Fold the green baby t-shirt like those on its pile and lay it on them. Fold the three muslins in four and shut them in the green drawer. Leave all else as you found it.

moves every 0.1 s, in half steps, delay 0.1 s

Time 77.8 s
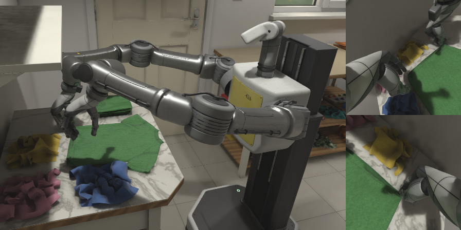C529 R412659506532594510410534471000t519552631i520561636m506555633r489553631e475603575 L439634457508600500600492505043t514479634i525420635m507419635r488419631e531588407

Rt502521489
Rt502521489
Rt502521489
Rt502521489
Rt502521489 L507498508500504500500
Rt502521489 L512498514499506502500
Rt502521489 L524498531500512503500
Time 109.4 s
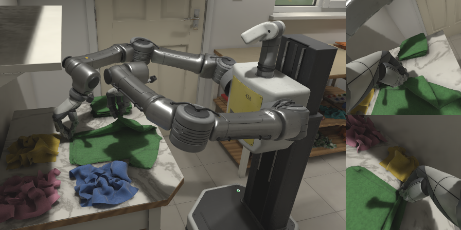C529 R416658489514599504406515470000t519552631i519561636m506555633r489553631e475600571 L461645508500600500573500431000t519447631i526441636m507441635r489448632e522600416

Rt502521489 L504504534500492500500t502478488
Rt502521489 L503506535502494501500t502478488
Rt502521489 L500508533502494501500t502478488
Rt502521489 L500514533500494500500t502478488
Rt502521489 L497516533499494502500t502478488
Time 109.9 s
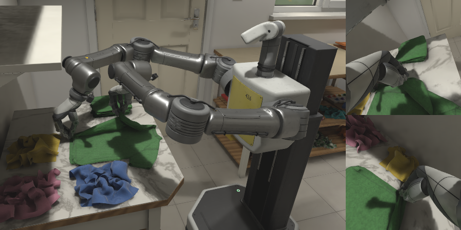C529 R416658489514599504406515470000t519552631i519561636m506555633r489553631e475600571 L461647517500600500577500436000t519447631i526440636m507441635r489448632e519598423

Rt502521489 L496518532499494502500t502478488
Rt502521489 L495520529500494500500t502478488
Rt502521489 L495522526502494501500t502478488
Rt502521489 L495522524502494501500t502478488
Rt502521489 L494522521500494500500t502478488
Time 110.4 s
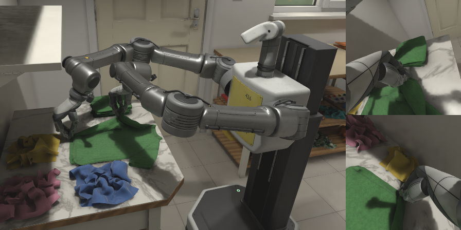C529 R416658489514599504406515470000t519552631i519561636m506555633r489553631e475600571 L459652525500600500580500440000t519447631i526440636m507441635r489448632e516599431

Rt502521489 L495520516500494500500t502478488
Rt502521489 L496514512t502478488
Rt502521489 L498508506t502478488
Rt502521489 L500502503502498501500t502478488
Rt502521489 L503500500t502478488
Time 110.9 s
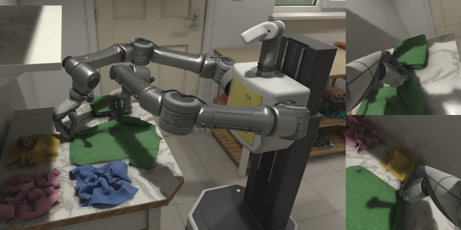C529 R416658489514599504406515470000t519552631i519561636m506555633r489553631e475600571 L457657529500600500582500443000t519447631i526440636m507441635r489448632e514601435

Rt502521489 Lt502478488
Rt502521489 Lt502478488
Rt502521489 Lt502478488
Rt502521489 Lt502478488
Rt502521489 Lt502478488
Rt502521489 Lt502478488
Rt502521489 Lt502478488
Rt502521489 Lt502478488
Rt502521489 Lt502478488
Rt502521489 L502498497t502478488
Rt502521489 Lt502478488
Rt502521489 Lt502478488
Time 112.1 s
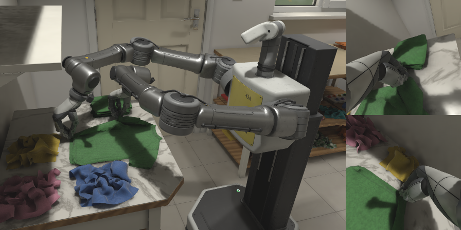C529 R416658489514599504406515470000t519552631i519561636m506555633r489553631e475600571 L457657529500600500583500444000t519447631i526440636m507441635r489448632e514601435

Rt502521489 Lt502478488
Rt502521489 Lt502478488
Rt502521489 Lt502478488
Rt502521489 Lt502478488
Rt502521489 Lt501481490i495519491m499509496
Rt502521489 L504496498t500493497i497511495m499504498r500496500
Rt502521489 Lt498508502i499502498m500499500r500492500
Rt502521489 Lt498513503i501500499m501497500
Rt502521489 Lt497515503m501496500r500492500
Rt502521489 Lt498512502i500500499r500496500
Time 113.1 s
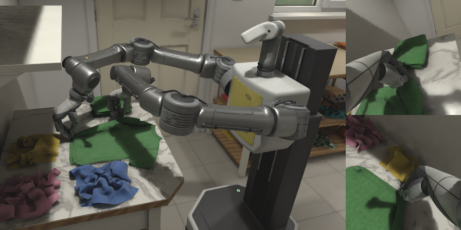C529 R416658489514599504406515470000t519552631i519561636m506555633r489553631e475600571 L458657529500600500583500444001t518456633i525439636m507439635r489440632e514601435

Rt502521489 L504498498t499506501i500498500m500497500r500496500
Rt502521489 L505498496i500497500m500497500
Rt502521489 L506496495t500501500i500496500m500497500r500497500
Rt502521489 L508496493t500502500i500496500m500496500r500496500
Rt502521489 L510486490m500498500r500497500
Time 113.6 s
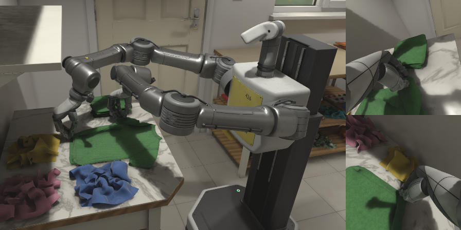C529 R416658489514599504406515470000t519552631i519561636m506555633r489553631e475600571 L458657528500600500583500444013t516464635i525436635m507435635r489435632e515601434

Rt502521489 L514472491t499504499i500495500m500496500r500495500
Rt502521489 L520464490500504500500t500502500i500498500m500498500r500498500
R503498500t502521489 L526468492498510499500t499505500i500495500m500495500r500496500
Rt502521489 L530480490498518499500t500502500i500498500m500498500r500498500
Rt502521489 L536492492500526500500t499504500i500496500m500496500r500496500
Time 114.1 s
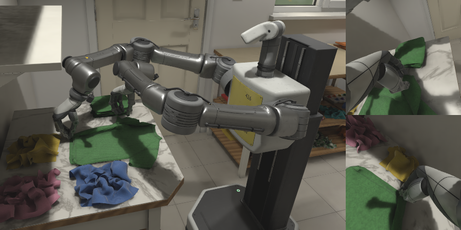C529 R416658489514599504406515470000t519552631i519561636m506555633r489553631e475600571 L462651526500600500581500441022t515468634i525431635m507430635r488430632e516597431

Rt502521489 L538498494500530500500t500502500i500498500m500498500r500498500
Rt502521489 L539500495500530500500t499504500i500496500m500496500r500496500
Rt502521489 L534502498500524500500t500502500i500498500m500498500r500498500
Rt502521489 L526502499500516500500t500502500i500498500m500498500r500498500
Rt502521489 L516500499500510500500t500501500
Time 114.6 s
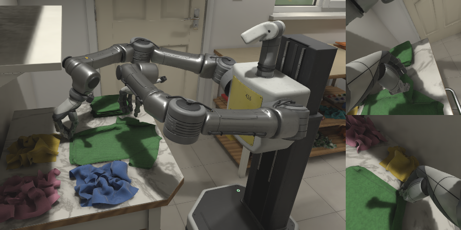C529 R416658489514599504406515470000t519552631i519561636m506555633r489553631e475600571 L471651525499600500565500424032t515473634i525425635m507425635r488425632e518601425

Rt502521489
Rt502521489
Rt502521489
Rt502521489
Rt502521489
Rt502521489
Rt502521489 L499506502
Rt502521489 L490522507
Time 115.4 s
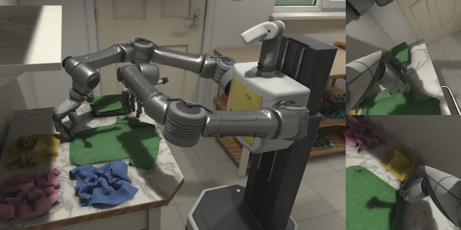C529 R416658489514599504406515470000t519552631i519561636m506555633r489553631e475600571 L472651525500600499561500421033t515474634i525425635m507425635r488424632e518602424

Rt502521489 L483534509
Rt502521489 L480538510
Rt502521489 L485528506
Rt502521489 L495512504500500500500
Rt502521489 L502502501
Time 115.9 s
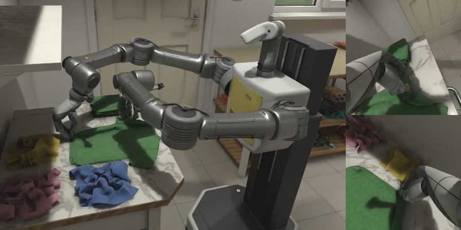C529 R416658489514599504406515470000t519552631i519561636m506555633r489553631e475600571 L468658527500600499561499421033t515474634i525425635m507425635r488424632e516607427

Rt502521489
Rt502521489
Rt502521489
Rt502521489
Rt502521489 L503500500
Rt502521489 L503502500
Rt502521489 L503504500
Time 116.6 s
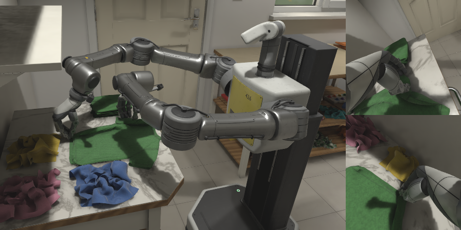C529 R416658489514599504406515470000t519552631i519561636m506555633r489553631e475600571 L468659527500600499561499421033t515474634i525425635m507425635r488424632e516608428

Rt502521489 L501504498
Rt502521489 L501504498
Rt502521489 L503504500
Rt502521489 L503502500
Rt502521489 L503502500
